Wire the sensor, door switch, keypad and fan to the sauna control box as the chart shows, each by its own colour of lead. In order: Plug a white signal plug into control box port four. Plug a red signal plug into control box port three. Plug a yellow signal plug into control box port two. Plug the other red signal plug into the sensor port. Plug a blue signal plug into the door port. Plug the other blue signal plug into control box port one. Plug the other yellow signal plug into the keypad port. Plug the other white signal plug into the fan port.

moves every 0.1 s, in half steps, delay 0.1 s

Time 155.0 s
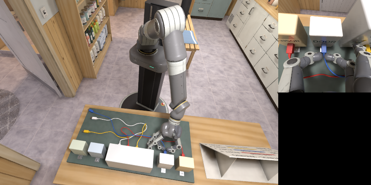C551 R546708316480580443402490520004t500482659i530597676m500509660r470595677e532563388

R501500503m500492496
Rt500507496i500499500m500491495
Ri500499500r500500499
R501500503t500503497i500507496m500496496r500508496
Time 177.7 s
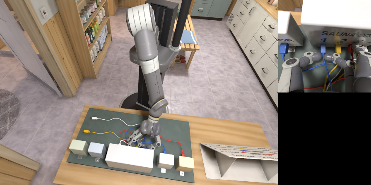C551 R518709319479580444403488519005t500479660i530594677m500507659r470601674e505563389

R495498489
R498498496
R499500502
R501500506501500503500
hold
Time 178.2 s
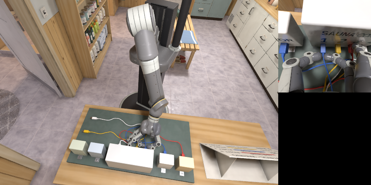C551 R518709319479580443403488520005t500479660i530594677m500507660r470601674e505563389

hold
R499500504500500500500
hold
hold
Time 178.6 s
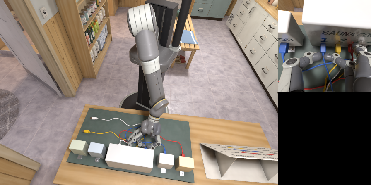C551 R518709319478580444403487520004t500479660i530594677m500507660r470601674e506563389

Ri500501500
Rt500506496i500508496m500496497r500505497
Rt500500497i500517491m500507499r500514491
Rt500496498i500524485m500515500r500520486
Rt500495499i500520486m500515500r500520485
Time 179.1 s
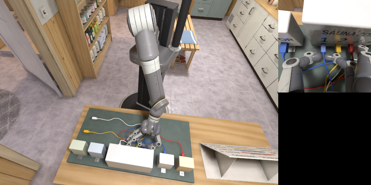C551 R518709320478580444403487520008t500479659i530607671m500510659r470609669e506563389

Rt500496500r500512490
Ri500507494m500504500
Rr500501499
hold
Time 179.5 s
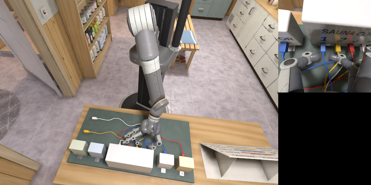C551 R518709320478580444403487520024t500475658i530624657m500523660r470624657e506563389

R501500503
hold
R501498503
R499496502
R499488502
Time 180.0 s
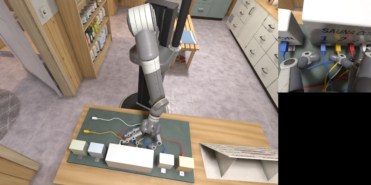C551 R518709321478580444403487520025t500475658i530625657m500523660r470625657e506563389

R503478502
R519456511
R534438521500502500500
R525424531498512499500e532438553
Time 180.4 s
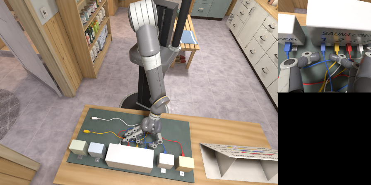C551 R519703321478580443403487520025t500475658i530625657m500523660r470625657e508558392

R500424536497524498500e524438560
R446440533496540495500
R399458528496554495500
R377474525495560494500
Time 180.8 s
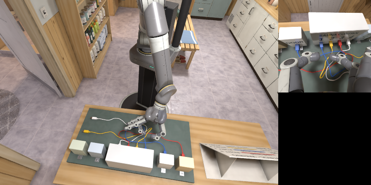C551 R518688329470579446407490537025t500475658i530625657m500523660r470625657e513546404

R371484526493562495500
R371490526492562497500
R369496524491562499500e473508494
R369502524491562499500e469514486
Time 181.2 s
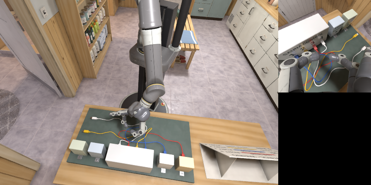C551 R490683335452578460433497574025t500475658i530625657m500523660r470625657e510543408

R369508524491562499500e469520481
R374518525492560502500e468530473
R377530525492560502500
R380546522492558502500
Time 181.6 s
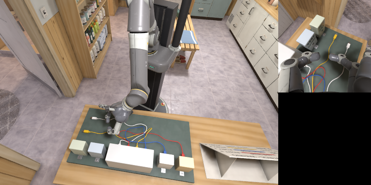C551 R462685341439576480474504596025t500475658i530625657m500523660r470625657e502547404

R389560521493552503500
R404568519493544503500
R425564514495534504500
R457552509496520502500
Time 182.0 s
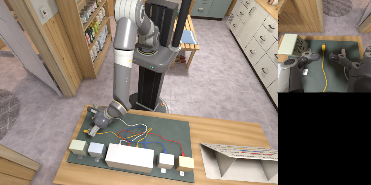C551 R437698346434576502514509599025t500475658i530625657m500523660r470625657e493561394

R486538503
R500518500499500502500
hold
hold
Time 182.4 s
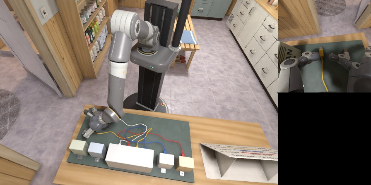C551 R431706347434575507523511597025t500475658i530625657m500523660r470625657e491569389

hold
hold
hold
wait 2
R498506499509500494500
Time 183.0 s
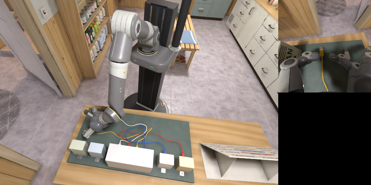C551 R432706347434575507523511597025t500475658i530625657m500523660r470625657e491569389

R493514495518498488500
R488528492523498484500
R488538492524498483500
R492538494518498488500
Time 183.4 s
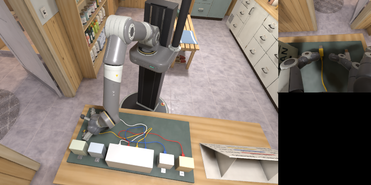C551 R430711346441579517522496597025t500475658i530625657m500523660r470625657e485573389

R497532498
R502518501
hold
hold
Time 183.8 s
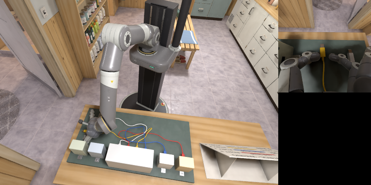C551 R429716346443580521521490597025t500475658i530625657m500523660r470625657e481580387

Rt500505500m500496500
Rm500495500
Rt500505500m500495500
Rt500504500m500495500
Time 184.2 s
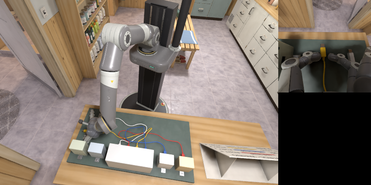C551 R430716346443580520521490597018t500478658i530625657m500519660r470625657e481580387

Rt500503500m500495500
Rt500503500m500495500
Rt500500499m500498499
Rt500503497i500497502m500494496r500495504
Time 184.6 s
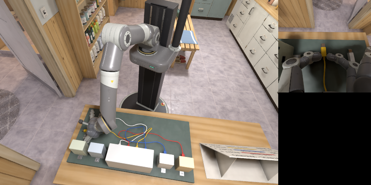C551 R430716346443580520521490597013t500479658i530625657m500515661r470625657e481580387

Rt500506496i500493506m500490494r500493506
Rt500507496i500493506m500490494r500493506
Rt500508496i500492506m500490495r500492506
Ri500492506m500490496r500492506
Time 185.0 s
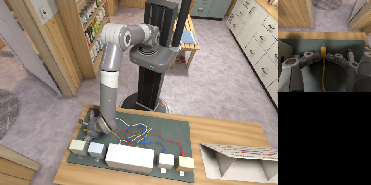C551 R430716346444580521521489597011t500479657i530618663m500514658r470621660e481580387

Ri500492506
Ri500492505r500492506
Ri500492505
R498500499t500510496m500488494
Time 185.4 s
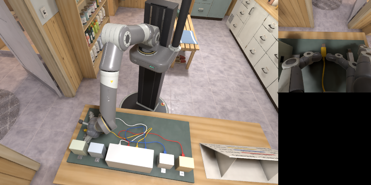C551 R430716346444580521521489597011t500480657i530608670m500513659r470619661e481580387

R498490499t500512494i500494503m500485492r500492506
R498472499m500484491
R502444501497496501500t500513493i500495502m500483491r500492505
R508422503497488501500t500509495i500495503m500487494r500492505e506434538
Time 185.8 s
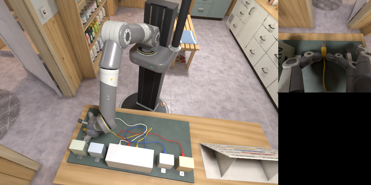C551 R430712346444580521520489597010t500480658i530601674m500514659r470612667e481578388

R520428506499470502500t500506497i500494503m500492497r500492505
R529450510500454500500m500491497r500492505
R532472507500448500500t500508496i500498500m500489495r500492505
R529484503500450500500t500509495i500499500m500487493r500492504
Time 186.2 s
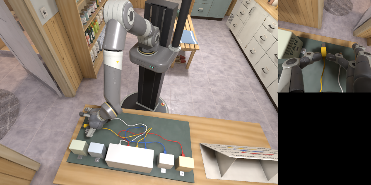C551 R434698347440580504494490599010t500480658i530595677m500514660r470603672e484562397

R529492500500452500500t500510494m500485492
R527494499498454499500t500511494m500484491
R524498500498456499500t500513493m500482490r500498501e492478526
R523500499500458500500e483484525
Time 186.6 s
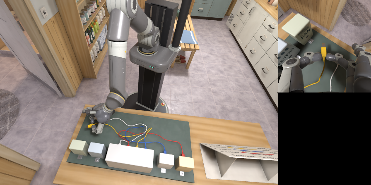C551 R441696346442580482459491591010t500480658i530594676m500514659r470596676e487554403

R522500496500460500500
R523500494498460499500r500499500
R522502493498458499500
R521502490498458499500
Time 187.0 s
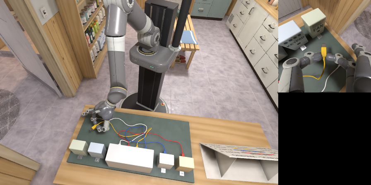C551 R446697345451580465433490573010t500481658i530594676m500514659r470594676e483551408

R521506487498458499500
R522510486498456499500
R521512480498454499500
R519518476498454499500
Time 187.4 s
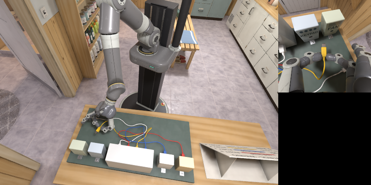C551 R451698342465580451413490548010t500481658i530594676m500514659r470594676e475552414

R515532464498460499500
R508540452498470499500
R502536458499482497500
R498526472
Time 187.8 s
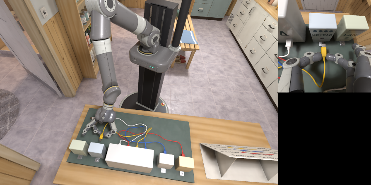C551 R455705334479580443403491523010t500481658i530594676m500514659r470594676e465559415

R497512486
Rt500511493m500485492
Rt500508495i500499500m500490496r500499501
Rt500506496m500493497
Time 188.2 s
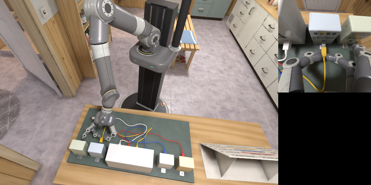C551 R454708331480580443403492522010t500481658i530594676m500514659r470594676e462563413

hold
R500500490499500502500i500501500
R500500483r500501499
R499500484
